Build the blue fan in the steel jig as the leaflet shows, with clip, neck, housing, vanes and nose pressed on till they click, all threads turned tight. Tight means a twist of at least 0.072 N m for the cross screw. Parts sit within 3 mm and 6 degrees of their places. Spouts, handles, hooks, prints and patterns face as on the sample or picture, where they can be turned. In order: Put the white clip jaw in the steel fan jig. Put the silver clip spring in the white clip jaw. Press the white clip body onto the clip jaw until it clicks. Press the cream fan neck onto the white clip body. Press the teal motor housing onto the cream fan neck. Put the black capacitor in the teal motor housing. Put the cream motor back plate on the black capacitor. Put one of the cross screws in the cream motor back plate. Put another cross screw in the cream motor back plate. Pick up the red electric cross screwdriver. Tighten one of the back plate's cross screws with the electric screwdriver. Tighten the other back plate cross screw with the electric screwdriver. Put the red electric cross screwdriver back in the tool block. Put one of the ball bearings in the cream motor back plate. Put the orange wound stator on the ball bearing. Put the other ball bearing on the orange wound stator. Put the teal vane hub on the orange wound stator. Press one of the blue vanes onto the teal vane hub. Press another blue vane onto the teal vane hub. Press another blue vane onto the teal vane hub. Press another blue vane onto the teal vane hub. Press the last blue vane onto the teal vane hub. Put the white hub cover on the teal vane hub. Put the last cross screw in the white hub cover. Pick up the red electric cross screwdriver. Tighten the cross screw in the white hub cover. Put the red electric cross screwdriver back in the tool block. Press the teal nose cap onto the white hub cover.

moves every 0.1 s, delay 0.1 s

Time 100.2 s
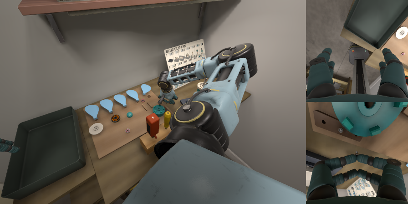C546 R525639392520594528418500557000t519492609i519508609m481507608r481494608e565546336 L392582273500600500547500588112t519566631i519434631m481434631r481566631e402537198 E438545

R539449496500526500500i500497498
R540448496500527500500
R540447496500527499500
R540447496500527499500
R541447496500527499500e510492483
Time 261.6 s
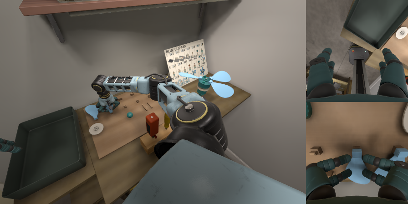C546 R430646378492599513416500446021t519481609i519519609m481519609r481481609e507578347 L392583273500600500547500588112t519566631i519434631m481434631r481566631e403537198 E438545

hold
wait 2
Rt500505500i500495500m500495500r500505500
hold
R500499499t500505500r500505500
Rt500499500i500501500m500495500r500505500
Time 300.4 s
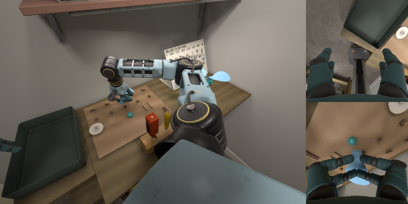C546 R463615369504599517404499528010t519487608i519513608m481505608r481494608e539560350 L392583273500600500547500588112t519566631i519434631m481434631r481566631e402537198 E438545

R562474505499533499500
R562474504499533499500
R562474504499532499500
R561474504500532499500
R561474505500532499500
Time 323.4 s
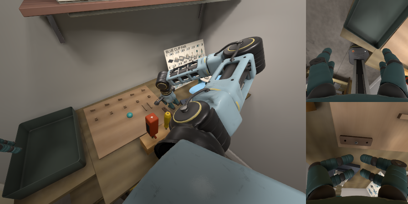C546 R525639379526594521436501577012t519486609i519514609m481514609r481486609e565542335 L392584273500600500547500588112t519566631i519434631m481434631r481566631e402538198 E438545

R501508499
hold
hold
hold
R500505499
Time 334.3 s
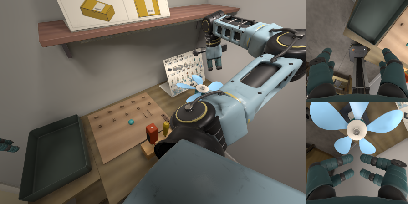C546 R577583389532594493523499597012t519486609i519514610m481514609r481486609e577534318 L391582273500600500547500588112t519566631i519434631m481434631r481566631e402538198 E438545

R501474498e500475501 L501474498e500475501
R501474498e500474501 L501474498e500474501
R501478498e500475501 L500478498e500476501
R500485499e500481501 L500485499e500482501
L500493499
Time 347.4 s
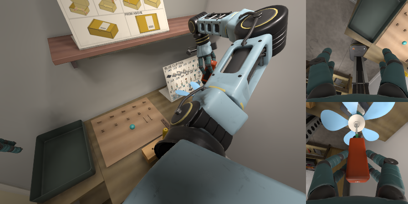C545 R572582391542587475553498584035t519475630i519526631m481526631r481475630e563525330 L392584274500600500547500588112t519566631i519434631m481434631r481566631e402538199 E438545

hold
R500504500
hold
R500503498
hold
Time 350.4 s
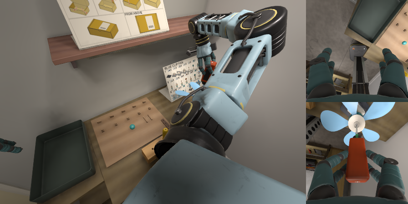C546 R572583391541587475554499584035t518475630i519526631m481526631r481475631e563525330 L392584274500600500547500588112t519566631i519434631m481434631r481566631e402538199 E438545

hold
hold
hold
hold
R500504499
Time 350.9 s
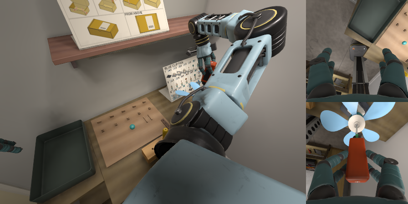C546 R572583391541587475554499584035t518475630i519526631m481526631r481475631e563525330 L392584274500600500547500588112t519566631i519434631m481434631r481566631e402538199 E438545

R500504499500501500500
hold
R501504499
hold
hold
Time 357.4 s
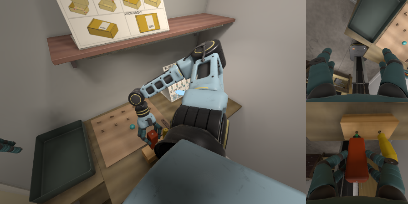C546 R498638323529586459583500556035t518474630i519525630m481525630r481474631e546548347 L392584273500600500547500588112t519566631i519434631m481434631r481566631e402538198 E438545

R501503498t500525491i500461478m500460477r500540478e499503501
Rt500509498i500485495m500485495r500515495e501503500
Rt500499500i500501500m500501500r500499500
Rt500497500i500503500m500503500r500497500
Rt500495500i500504500m500504500r500496500
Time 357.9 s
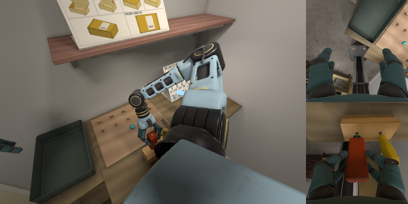C546 R497639323528587459583500556038t518473630i519527630m481527630r481473631e546550348 L392584274500600500547500588112t519566631i519434631m481434631r481566631e402538198 E438545

Rm500503500r500497500
hold
Ri500503500m500503500r500497500
hold
Rt500499501i500502501m500502501
hold
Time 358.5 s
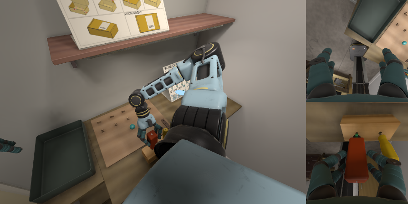C546 R498639323528587459583500556047t518468630i519532630m481532630r481468631e546550348 L392584274500600500547500588112t519566631i519434631m481434631r481566631e402538198 E438545

Rt500499501
Ri500501500m500501500
hold
R500497499
R500489499
R501478499
R501461498
R502448499500499500500t500505500i500494500m500494500r500505500
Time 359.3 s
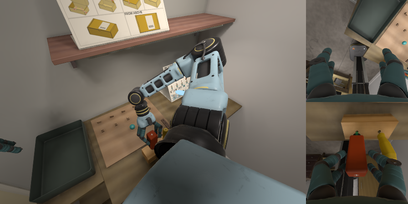C546 R497633323528587459582500557050t518467631i519533631m481533631r481468631e545541347 L392584273500600500547500588112t519566631i519434631m481434631r481566631e402538198 E438545

R501444503501497501500i500490500m500490500
R502448509502493502500t500505500i500495500m500495500
R503466520504490503500t500505500i500495500m500495500r500505500
R503487531505488504500t500505500i500497500m500496500r500505500
R502511542506485506500
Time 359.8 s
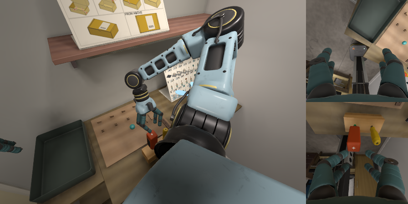C546 R498615328529589465578500563036t518474631i519526631m481526631r481473631e547527341 L392584274500600500547500588112t519566631i519434631m481434631r481566631e402538198 E438545

R501530550507481507500t500507498i500488497m500488497r500511498e494518511
R498543553508478508500t500501500i500499500m500499500r500501500e493528515
R494549552508478509500
R488546543508480510500i500504501r500497501
R484542534507482509500
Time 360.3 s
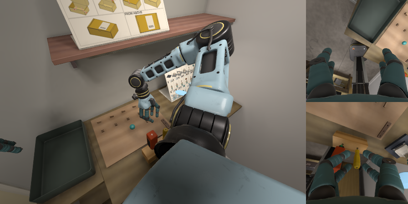C546 R497630350526595481557501582028t518478631i519522631m481521631r481478631e546535344 L392584274500600500547500588112t519566631i519434631m481434631r481566631e402538198 E438545

R482537528506483509500
R481534523505486508500e517605492
R480532518504488507500e510603485
R476530513504489507500
R470531510504487507500
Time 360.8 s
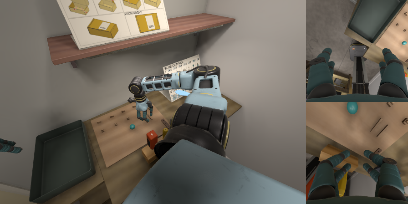C546 R488646362517598492537501593030t518477631i519523631m481523631r481477631e550568345 L392584273500600500547500588112t519566631i519434631m481434631r481566631e402538198 E438545

R459537509504483509500
R450542508504480511500
R449544507503480511500
R455541506503483510500
R468533504502489507500
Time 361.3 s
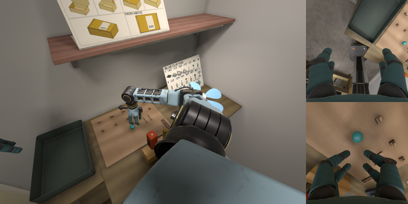C546 R470663367505600498512501599030t518477631i519523631m481523631r481477631e539590340 L392584274500600500547500588112t519566631i519434631m481434631r481566631e403538198 E438545

R480524501502494505500
R490513500
hold
hold
hold
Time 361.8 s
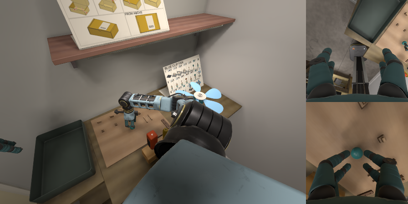C546 R463671368500600500504500600030t518477631i519523631m481523631r481477631e531597338 L392584274500600500547500588112t519566631i519434631m481434631r481566631e402538198 E438545

hold
R500499498e498493505
Re497484512
Re496476517
Re495474517
Re494474516
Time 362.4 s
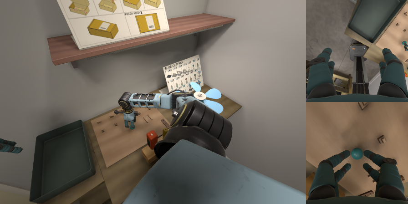C546 R462671368500600500504500600030t518477631i519523631m481523631r481477631e530592341 L392584274500600500547500588112t519566631i519434631m481434631r481566631e402538198 E438545

Re492476514
Re491477512
Re490479510
Re490480509
Re489482508
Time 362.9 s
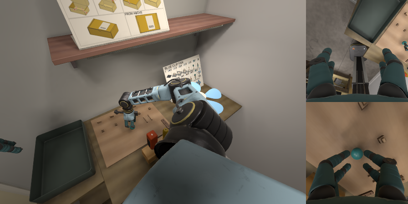C546 R462671368500600500505500600030t518477631i519523631m481523631r481477631e528581347 L392584274500600500547500588112t519566631i519434631m481434631r481566631e402538198 E438545

R501499499
hold
hold
hold
R501500499
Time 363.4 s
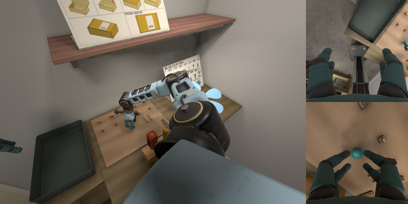C546 R463671368500600500505500600030t518477631i519523631m481523631r481477631e526576349 L392584273500600500547500588112t519566631i519434631m481434631r481566631e402538198 E438545

R501506499
R501513499
R501517498
R501517498
R501513499
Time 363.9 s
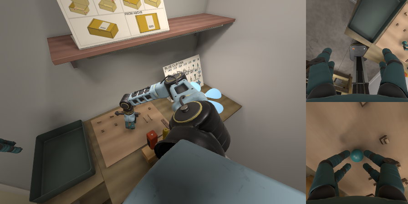C546 R463675368500600500505500600030t518477631i519523631m481523631r481477631e525578348 L392584273500600500547500588112t519566631i519434631m481434631r481566631e402538198 E438545

R500509499500499500500
R500505499
hold
hold
R501499498
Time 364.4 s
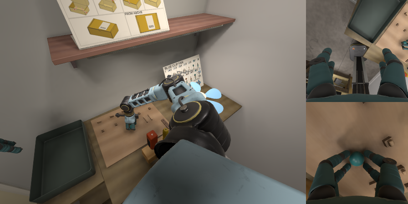C546 R463679368500600500504500600030t518477631i519523631m481523631r481477631e523580347 L392584273500600500547500588112t519566631i519434631m481434631r481566631e403538198 E438545

Rt500512500i500489500m500488500r500512500
hold
Rt500509500i500491500m500492500r500509500
Rt500505497i500491496m500491496r500508496
Rt500513492i500478489m500478488r500520489
Rt500521488i500468481m500467480r500531481
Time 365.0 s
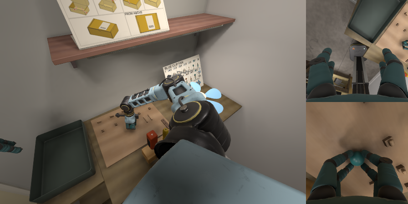C546 R463679368500600500504500600016t519485632i519517632m481517632r481484632e523580348 L392584274500600500547500588112t519566631i519434631m481434631r481566631e402538198 E438545

Rt500519490i500471483r500529483
Ri500474485m500472484r500527485
Rt499516492r500527484
Rt499511496i500481491m500480490r500520490
Rt499509496i500483492m500482491r500518491
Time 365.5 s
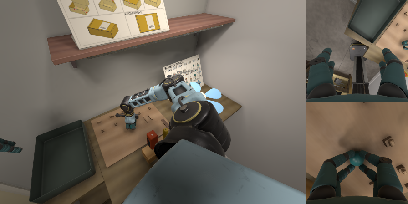C546 R463679368500600500504500600008t519488629i519512629m481512629r481488629e523580347 L392584273500600500547500588112t519566631i519434631m481434631r481566631e402538198 E438545

hold
R500495499
R500486499500501500500e501491503
R500471499500503500500
R501454499500505500500
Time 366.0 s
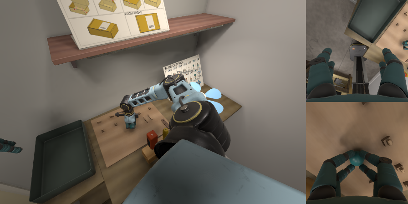C546 R463676368500600500505500600008t519488629i519512629m481512630r481487629e523580348 L392584273500600500547500588112t519566631i519434631m481434631r481566631e403538198 E438545

R501442498500508500500t499511495i500481490m500480489r500520490
R502434499500511500500t499513494i500478488m500477487r500523488
R507432500500513500500t499515493i500475487m500474485r500526486
R515433502500514499500t499516492i501474485m501473484r501527484
R529440505500514499500
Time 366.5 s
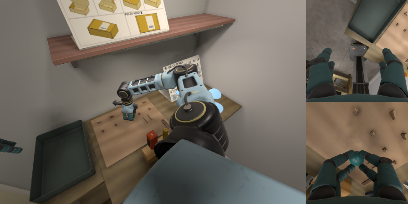C546 R464651368499600500519500598008t519488629i519512629m481512629r481488629e532569350 L392584273500600500547500588112t519566631i519434631m481434631r481566631e402538198 E438545

R543451508499514499500
R556463510499514500500
R563473511499514500500
R567480512500514499500
R567483512500514499500e543476475
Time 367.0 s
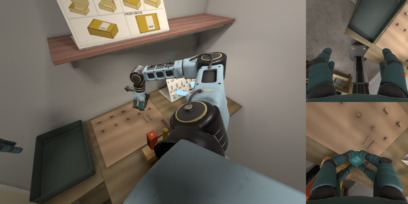C546 R484633372499600500539500592008t519488629i519512629m481511629r481488629e551556346 L392584273500600500547500588112t519566631i519434631m481434631r481566631e402538198 E438545

R568484512500514499500e540478472
R567484512499514500500
R568484512499514500500
R568484513500514499500
R568484513500514499500
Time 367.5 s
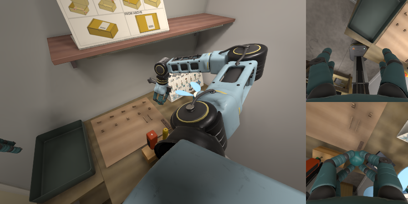C546 R513626378499600500557501582007t519488629i519512629m481511629r481488629e568545333 L392584273500600500547500588112t519566631i519434631m481434631r481566631e402538198 E438545

R567484512500514499500
R567484512500514499500
R566484512500514499500
R567484512500514500500
R567485512500514500500e510500485
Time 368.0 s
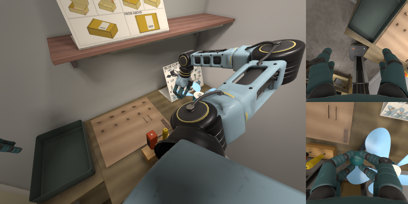C546 R542620384500600500573500568007t519488629i519512629m481511629r481488629e576539322 L391584274500600500547500588112t519566631i519434631m481434631r481566631e402538198 E438545

R566488512500513500500
R564493511500511499500i501474485m501473484r501527484
R553501509500508499500t499515493i501474485m501473484r501527484
R537509506501505499500i501474485m501473484r501528484
R520512503501503499500i501474485m501474484r501528484
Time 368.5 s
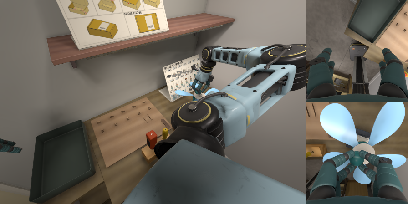C546 R569617390499600499584501555007t519488629i519512629m481511629r481487629e580540317 L391584274500600500547500588112t519566631i519434631m481434631r481566631e402538198 E438545

Ri501474485m501474484r501528484
Ri501474485m501474484r501528484
Ri501474485m501474484r501528484
Ri501474485m501473484r501528484
Ri501474485m501473484r501528484
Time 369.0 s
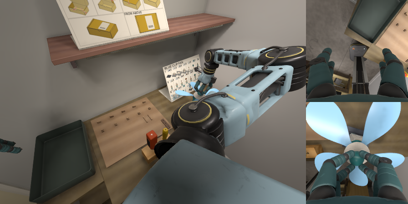C546 R572620390500600500585500553007t519488629i519512629m481511629r481487629e580541317 L391584273500600500547500588112t519566631i519434631m481434631r481566631e402538198 E438545

R501501498i502474485m502473483r502528483
R501503498i502474485m502474483r502528483
R501505498i502474485m502474483r502528483
R501506499i502474485m502474483r502528483
R501506499t498510496i502482491m502481490r502521489
R500506498t498509497i502483492m502483491r502519491
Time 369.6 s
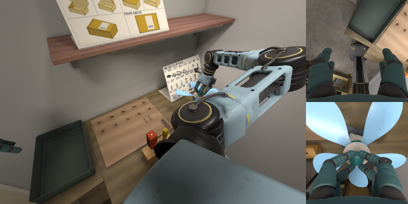C546 R572621390500600500585500553007t519488629i519512629m481511629r481487629e580541318 L391584274500600500547500588112t519566631i519434631m481434631r481566631e402538198 E438545

R500506498i502483492m502483491r502519491
R500506498i502484492m502482491r502519491
R501507498t499511495i502482491m502481489r502520489
R501508499t499514493i502479489m502478487r502523487
R501510500t499516492i502476487m502475485r502526485
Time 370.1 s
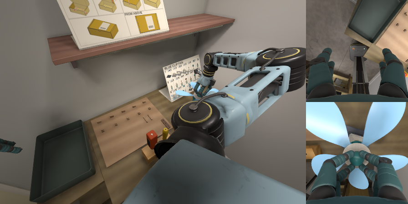C545 R573623391500600501585500553008t519487630i519512629m481512629r481488629e580542319 L391584274500600500547500588112t519566631i519434631m481434631r481566631e402538199 E438545

R501511500t500517491i500474485m500473484r500527484
R501513500
R501514499
R501515499
R501517500
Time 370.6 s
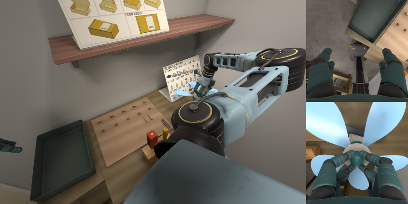C545 R573624392500600501585499553007t519489628i519512628m481511629r481488629e580543320 L392584274500600500547500588112t519566631i519434631m481434631r481566631e403538200 E438545

R502502503500500500500
R502502502499500500500
hold
hold
R501503498
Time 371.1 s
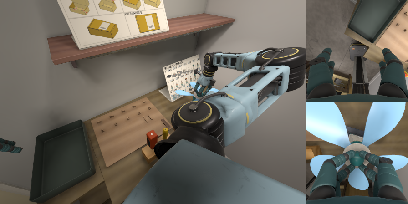C546 R573623391500600501585499553007t520489628i519512628m481511629r481488628e579542319 L391584274500600500547500588112t519566631i519434631m481434631r481566631e402538199 E438545

hold
hold
R501501499499500500500t499510496i500482492m500482491r500518492
R500499499t500502499i500496498m500496498r500505498
Rt500498500i500502500m500502500r500498500
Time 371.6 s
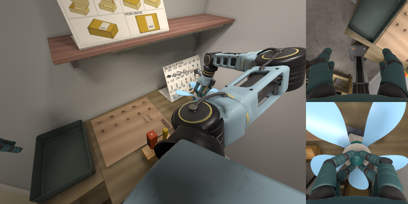C546 R573623391500600500585500553007t520489628i519512628m481511629r481487629e580542319 L392584274500600500547500588112t519566631i519434631m481434631r481566631e402538199 E438545

R500499498t500497500i500504500m500504500r500496500
Rt500497500i500505500m500504500r500496500
hold
Rt500498500r500497500
Ri500501500
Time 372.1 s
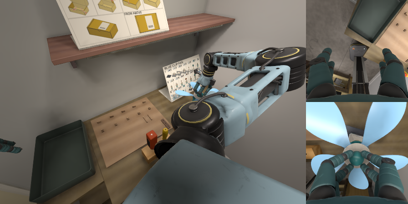C546 R572623390500600500585500553017t520484629i519517628m481517629r481482629e579542318 L391584274500600500547500588112t519566631i519434631m481434631r481566631e402538198 E438545

Rr500499500
R501498499i500499500r500501500
R501491499r500501500
R500482498t500498501i500501501m500502501r500499501
R498473493t499496502i500503502m500504501r500497502
R496466488t499490502i500510502m500510501r500491502
